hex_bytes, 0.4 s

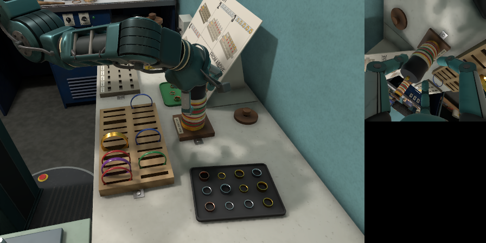R 27 363 542, 12 88 46, -92 27 -28, 73, tips 0 -49 153, 33 19 151, -41 24 153. Base. Camera 1325, 1 64 77, 100 -1 0

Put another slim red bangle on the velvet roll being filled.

832AC353B666C396B3765800810800848822807800800800800800800
